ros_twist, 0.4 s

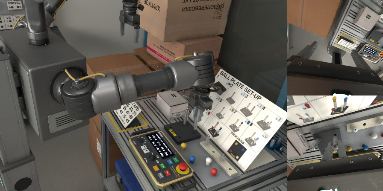R 629 -261 123, 0 0 -100, -21 -98 0, 17. L 551 189 376, 0 0 -100, 0 -100 0, 110. Base. Camera -219 -889 862, 54 65 -53, 79 -61 6

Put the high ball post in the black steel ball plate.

right_twist: {linear: {x: -0.001, y: 0.000, z: -0.042}, angular: {x: 0.00, y: 0.00, z: 0.00}}
right_gripper: {position: 0.000}
left_twist: {linear: {x: 0.000, y: 0.000, z: 0.000}, angular: {x: 0.00, y: 0.00, z: 0.00}}
left_gripper: {position: 0.110}
cmd_vel: {linear: {x: 0.000, y: 0.000}, angular: {z: 0.000}}
